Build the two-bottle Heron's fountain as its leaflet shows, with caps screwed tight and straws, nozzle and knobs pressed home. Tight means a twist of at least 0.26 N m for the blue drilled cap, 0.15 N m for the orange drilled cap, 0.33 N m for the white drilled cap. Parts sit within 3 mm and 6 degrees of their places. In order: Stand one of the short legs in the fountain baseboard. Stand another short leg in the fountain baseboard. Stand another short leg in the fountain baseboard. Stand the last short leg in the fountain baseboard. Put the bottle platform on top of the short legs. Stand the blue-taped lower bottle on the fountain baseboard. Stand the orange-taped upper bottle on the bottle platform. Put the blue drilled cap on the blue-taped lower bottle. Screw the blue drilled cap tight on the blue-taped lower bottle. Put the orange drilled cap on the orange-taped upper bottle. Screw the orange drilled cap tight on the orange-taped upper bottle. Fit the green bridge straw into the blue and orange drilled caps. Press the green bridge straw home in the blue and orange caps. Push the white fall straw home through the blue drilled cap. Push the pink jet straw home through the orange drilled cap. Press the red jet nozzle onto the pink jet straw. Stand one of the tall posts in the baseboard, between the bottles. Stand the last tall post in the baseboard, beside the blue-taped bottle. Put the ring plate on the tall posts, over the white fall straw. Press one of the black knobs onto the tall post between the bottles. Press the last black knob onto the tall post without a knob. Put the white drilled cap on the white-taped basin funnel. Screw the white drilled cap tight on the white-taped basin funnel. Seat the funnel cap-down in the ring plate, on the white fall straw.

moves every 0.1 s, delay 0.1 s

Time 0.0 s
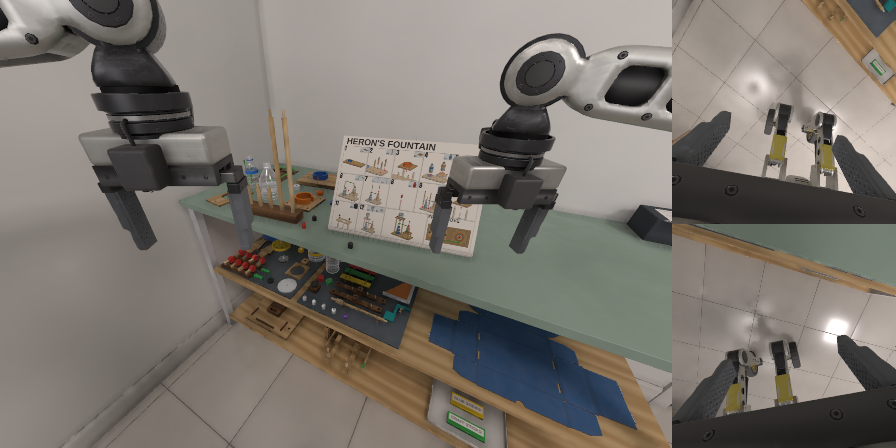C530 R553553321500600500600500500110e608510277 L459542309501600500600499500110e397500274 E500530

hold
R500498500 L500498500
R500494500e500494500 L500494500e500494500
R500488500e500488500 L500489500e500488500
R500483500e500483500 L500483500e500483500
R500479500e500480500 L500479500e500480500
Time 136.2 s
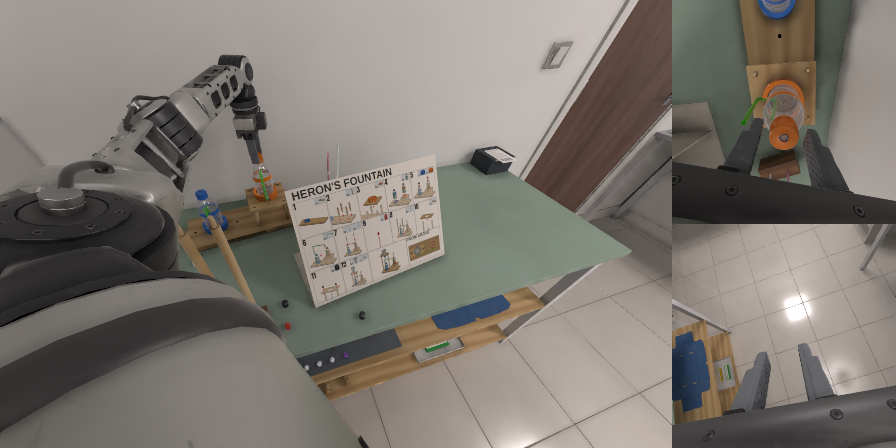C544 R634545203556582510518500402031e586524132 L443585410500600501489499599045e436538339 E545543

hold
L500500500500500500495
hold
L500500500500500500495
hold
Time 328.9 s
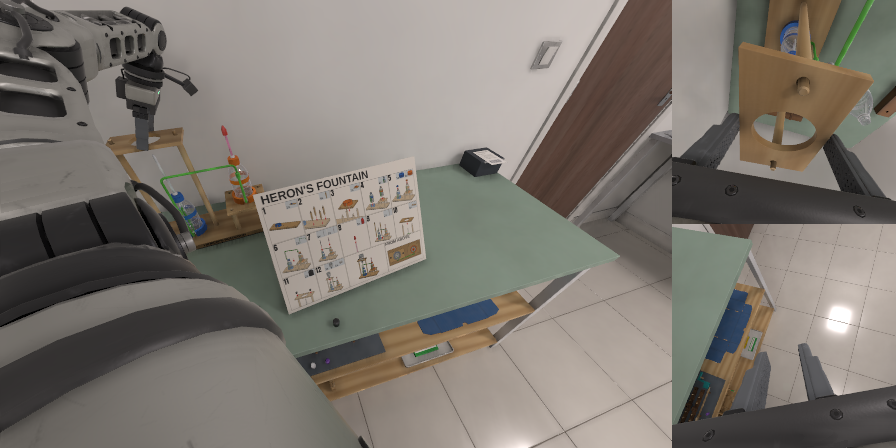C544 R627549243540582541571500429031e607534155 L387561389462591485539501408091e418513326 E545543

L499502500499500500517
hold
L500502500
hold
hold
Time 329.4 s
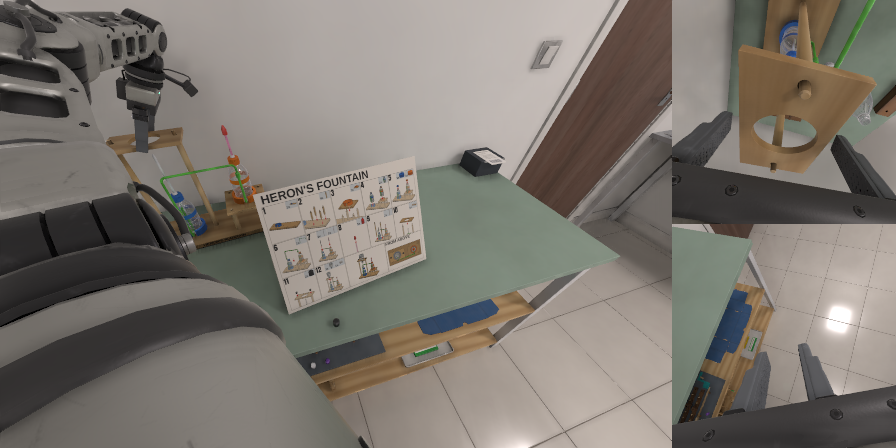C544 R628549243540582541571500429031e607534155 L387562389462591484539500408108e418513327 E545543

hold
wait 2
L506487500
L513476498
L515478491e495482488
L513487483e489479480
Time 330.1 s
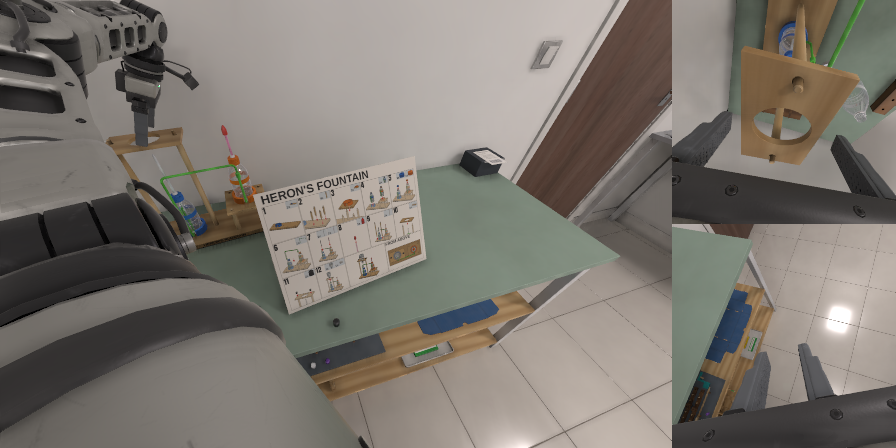C544 R628549243540582541571500429031e607534155 L390557389462591484539500408108e419510326 E545543

L512492479500500500500e489476477
L512493477e491476477
L513494475e491480477
L510496480
L504498490
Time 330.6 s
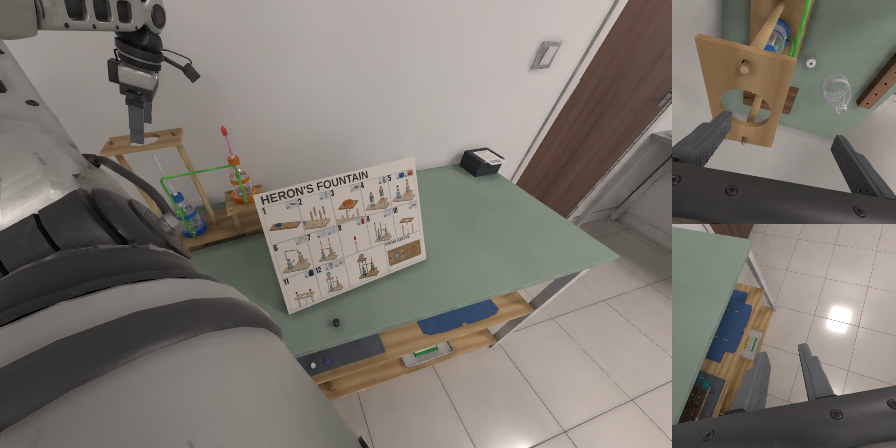C544 R627549243540582541571500429031e607534155 L396552377461591484539501408108e413498314 E545543

hold
hold
hold
B500500504
B500500517
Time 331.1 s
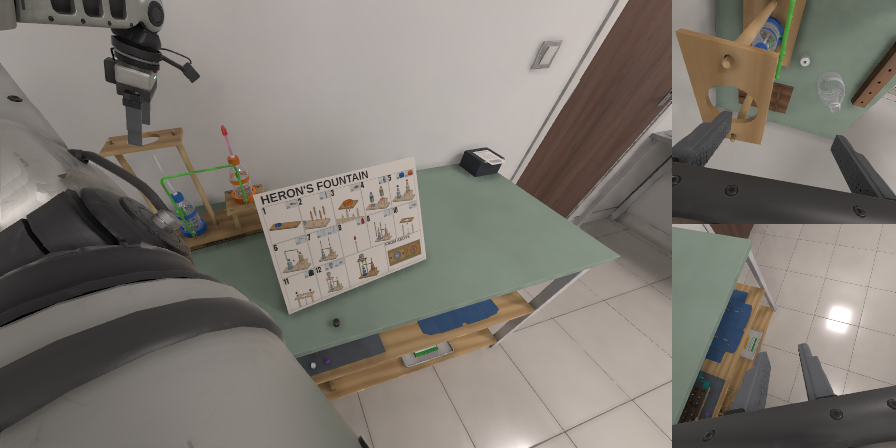C544 R628549243540582541571500429031e607534155 L397551375461591484539500408108e412497312 E545543

B500500533
R499500501 L498500499 B500500549
B500500559
R500500501 B500500565
R500500501 B500500565
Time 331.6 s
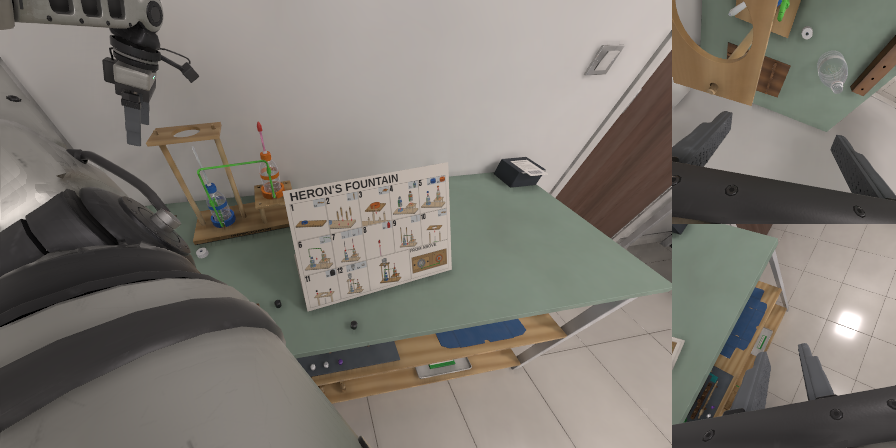C544 R627549243540582541571500429031e607534155 L397551374461591484539500408108e412496312 E545543

B500500560
B500500549
B500500535
R501500499 L501500500 B500500518
hold
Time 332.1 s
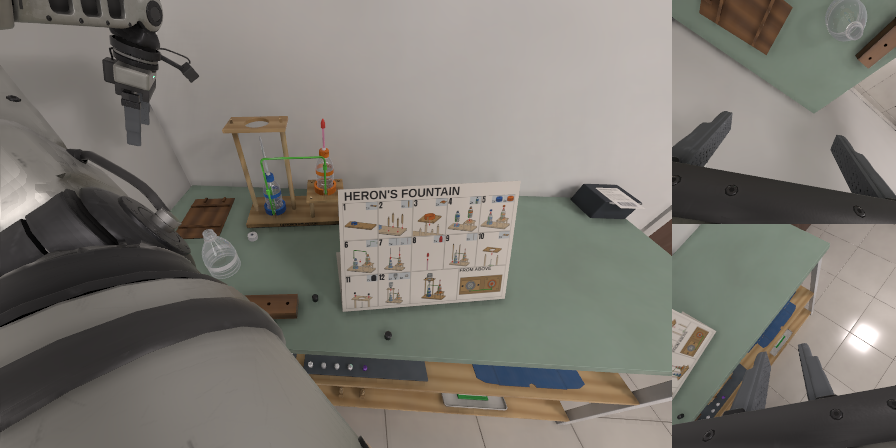C544 R627549243540582541571500429031e607534155 L397551375462591484539500408108e412496312 E545543

R500500498 L502500501
R500500499
hold
hold
hold
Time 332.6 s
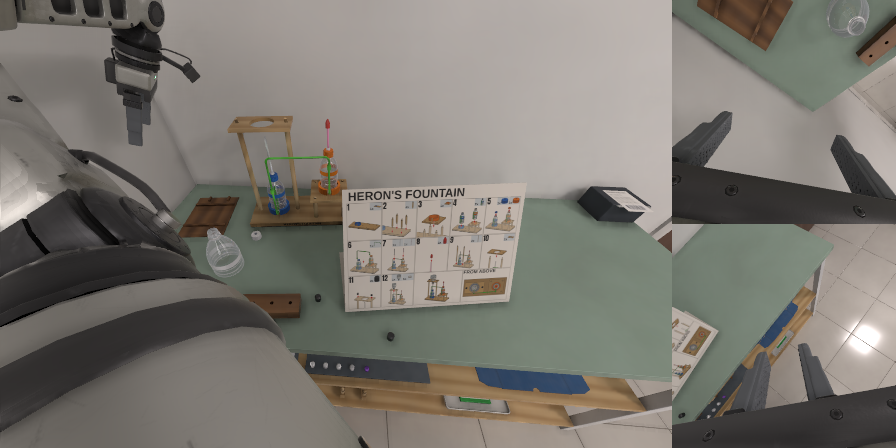C544 R628549243540582541571500429031e607534155 L398551375462591484539500408108e412497312 E545543

L511509494501501495460
L523520488503502491460
L531527482504502489460
L536531479503502488471
L539533478503502489500
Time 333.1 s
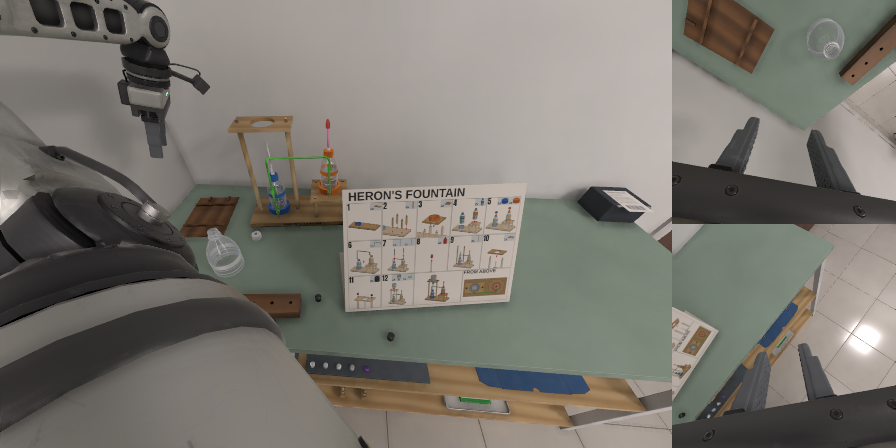C544 R628549243540582541571500429031e607534155 L408561369473596489536499407040e408497307 E545543

L539534478503502489500
L539534477503502489500
L539533477503502489500
L539533478503503488500
L538533478503503488500
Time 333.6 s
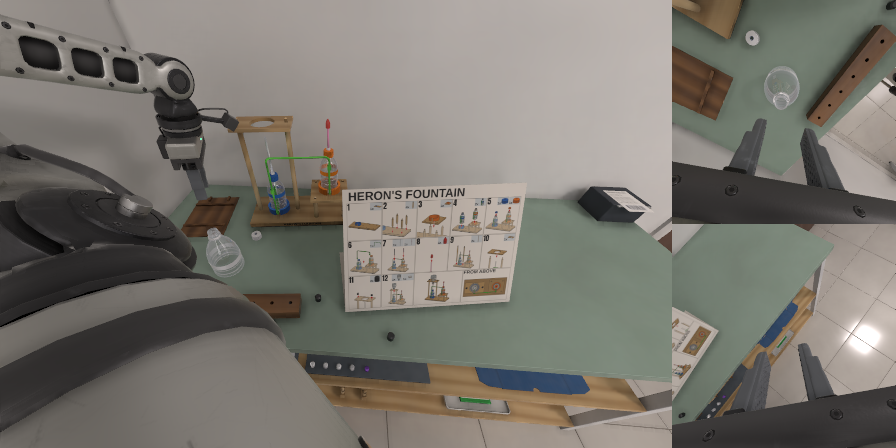C544 R628549243540582541571500429031e607534155 L430579356493600496532498405039e403499299 E545543

L538533478504502489500
L539533478504502489500
L539533477503502489500
L539533478503502489500
L538534478503502489500
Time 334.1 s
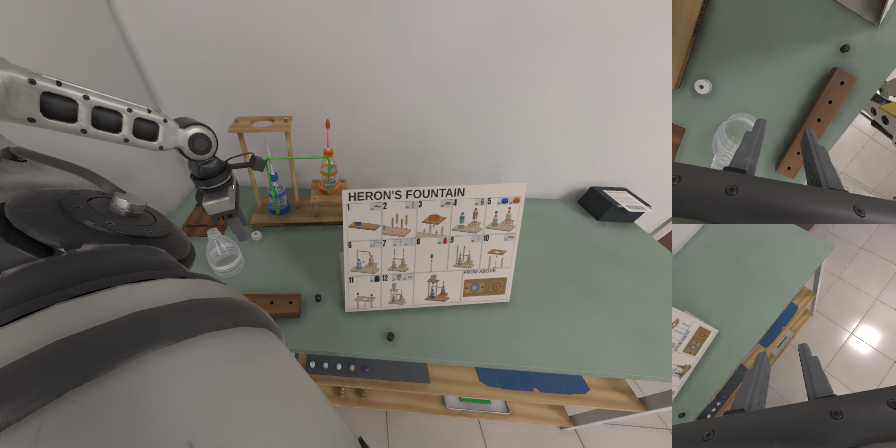C544 R627549243540582541571500429031e607534155 L451598344514599502528498404039e401503300 E545543

L538533478503502489500
L538533479504503489500
L538533480504503489500
L537533480503502489500
L535532482503502489500
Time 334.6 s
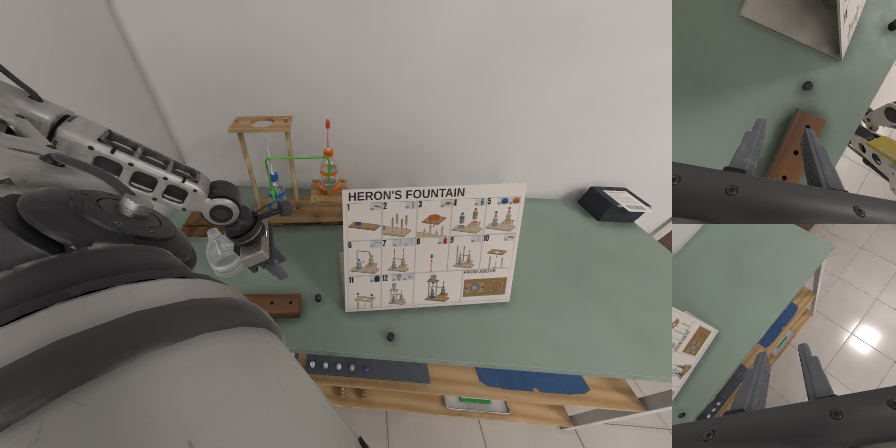C544 R627549243540582541571500429031e607534155 L472617333534594507523499403039e404513311 E545543

L531530488503502491500
L524527493503501493500
L514517497502501495500
hold
L500500501
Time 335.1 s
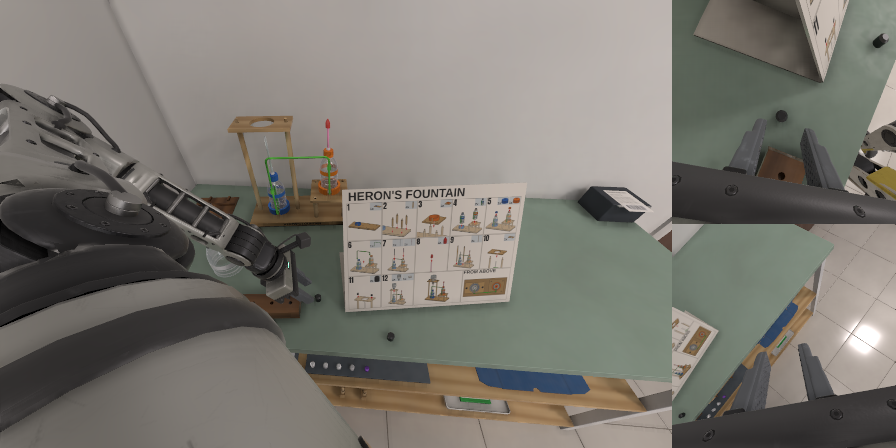C544 R627549243540582541571500429031e607534155 L485630328547588509520500402039e409530321 E545543

hold
hold
hold
L505511503500500501500
L510522505
L511524504500500501500
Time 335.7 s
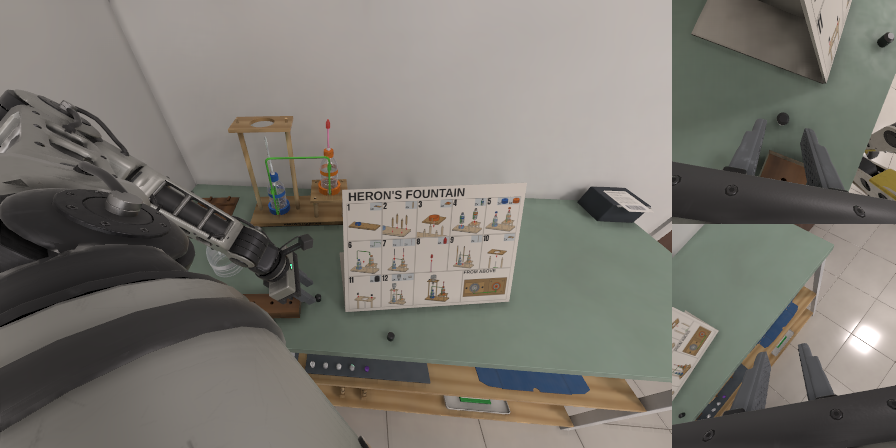C544 R628549243540582541571500429031e607534155 L486633329547588510519500402039e410531322 E545543

L509519502
L505510501
L501503500
hold
hold
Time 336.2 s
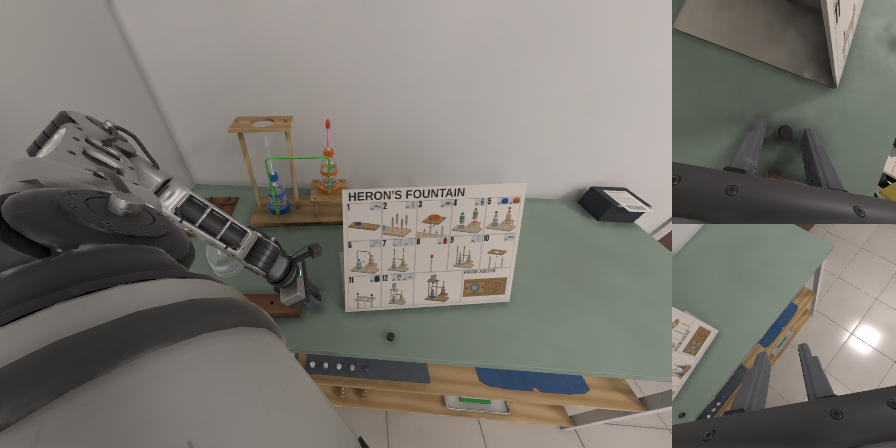C544 R628549243540582541571500429031e607534155 L489640329546588510520500402039e415539327 E545543

L500500500500500500462
hold
hold
hold
L500498500
L500489501500498500500
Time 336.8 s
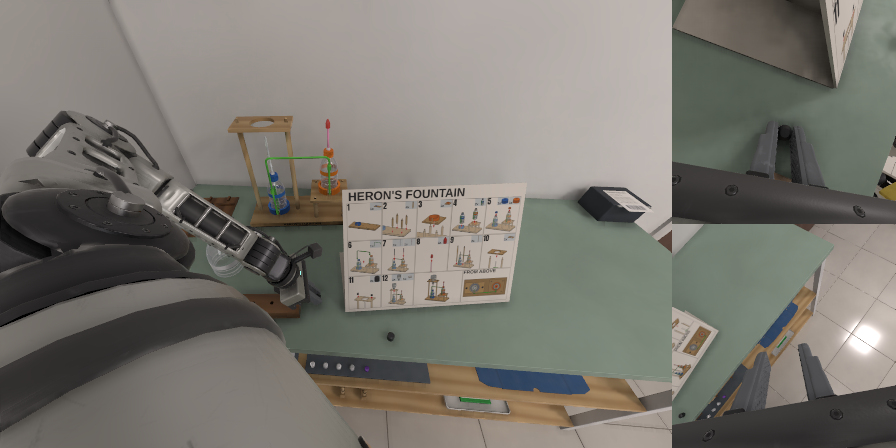C544 R628549243540582541571500429031e607534155 L489640329546588510520500402015e415539327 E545543

L499478504500496500500
L497468510500493500500
L496461518500490500500
L495457523500489500500
L494456526500488500500
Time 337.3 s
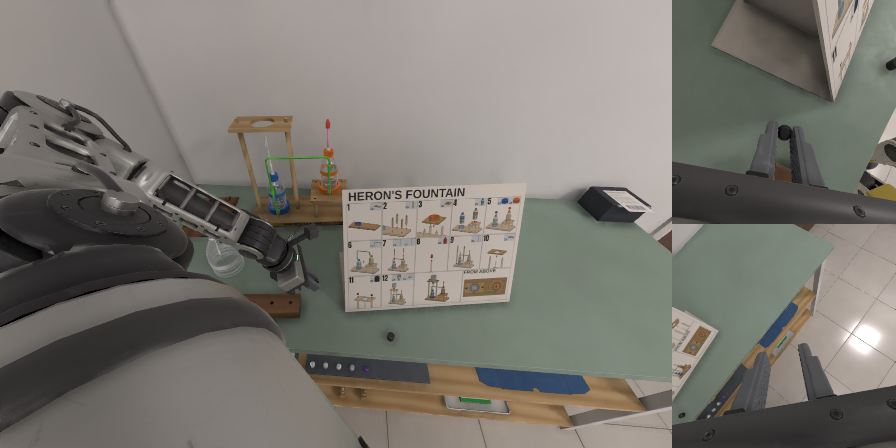C544 R628549243540582541571500429031e607534155 L488627334544588514530501405015e410530322 E545543

L494457527500488500500
L494457529500488500500e487488482
L493457530500488500500e488491483
L492458531500488499500
L492460532500488500500
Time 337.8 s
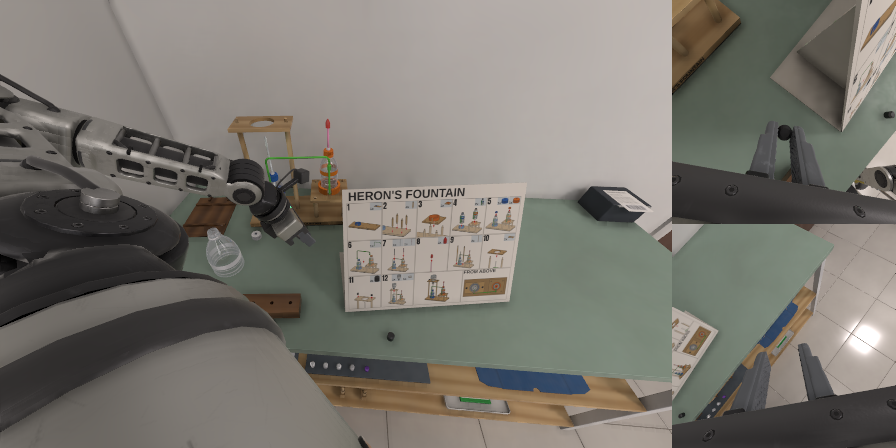C544 R628549243540582541571500429031e607534155 L485602349540588524551501414015e403521312 E545543

L492460533500488500500
L492461534500488500500
L492462535500488500500
L492463536501488500500
L491463537501487500500
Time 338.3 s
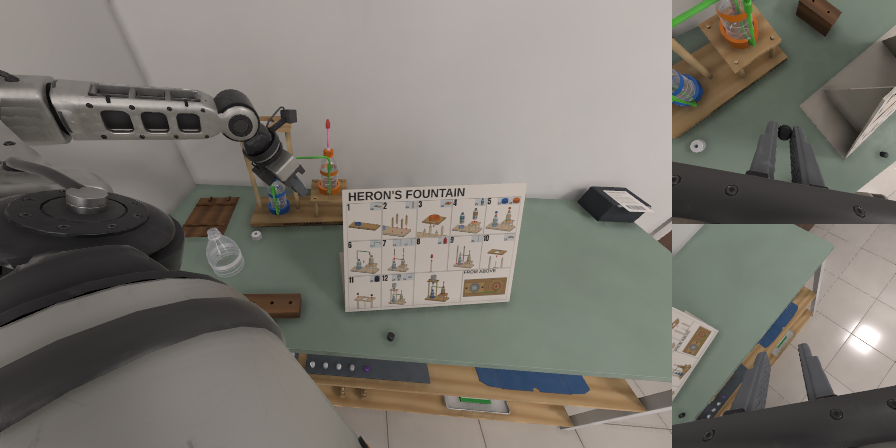C544 R628549243540582541571500429031e607534155 L480580367534588532569500428015e402520311 E545543

L490464538500487500500
L490466539500487500500
L490468540501487500500
L490469541501487500500
L489472543501486501500
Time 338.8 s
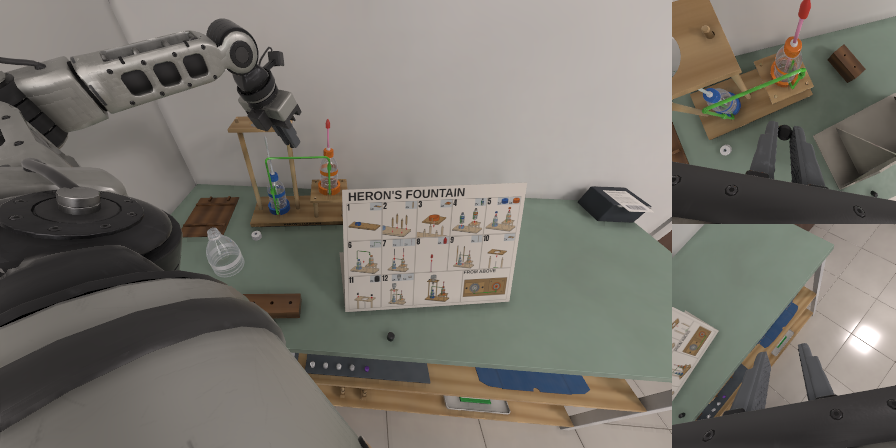C544 R627549243540582541571500429031e607534155 L475560388526588540584500446015e408525319 E545543

L489475545501486501500
L489481546501485500500
L489489543501485500500
L492502531501488501500
L495511518501491501500
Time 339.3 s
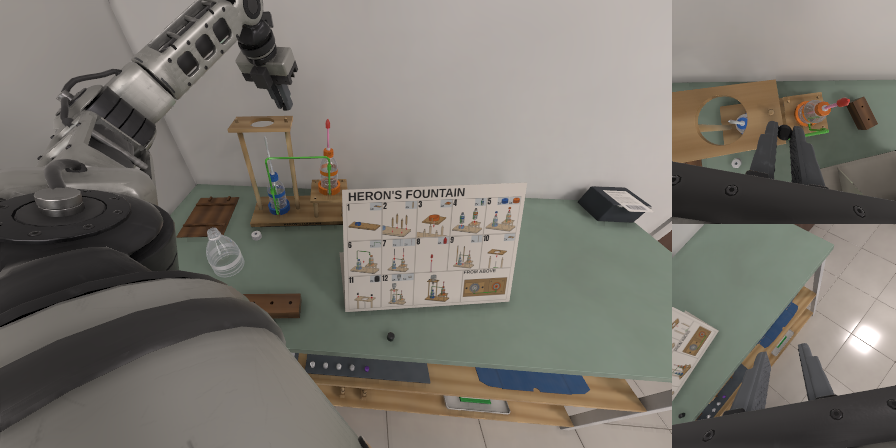C544 R627549243540582541571500429031e607534155 L468549412515588545596499471015e425533334 E545543

L497509508502495501500
hold
hold
L500501500
hold
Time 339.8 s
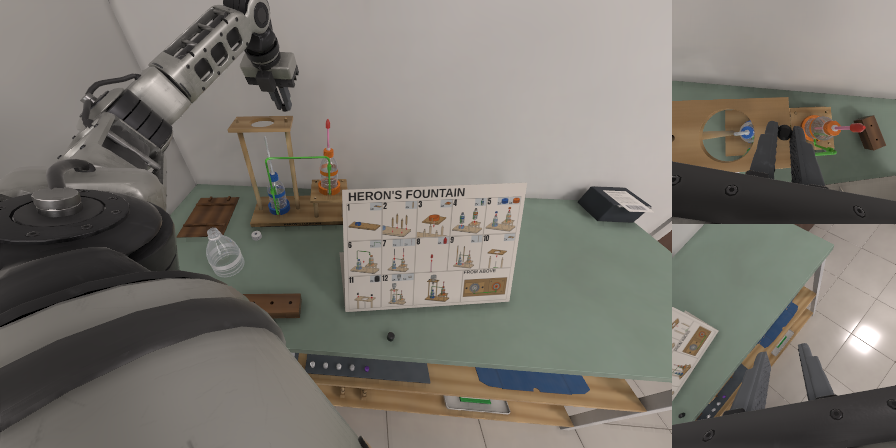C544 R628549243540582541571500429031e607534155 L467552416510588547598501479015e427534335 E545543

L499504500499500500500
L498507500498499500500
L498508500
L500508500
L500507500
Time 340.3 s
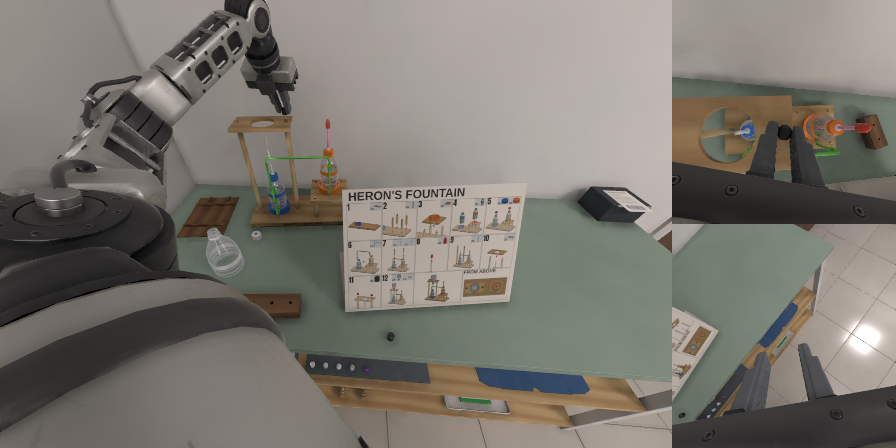C544 R628549243540582541571500429031e607534155 L466555416509589546598500480015e427534335 E545543

L500506500
L500505500
L500505500
hold
hold
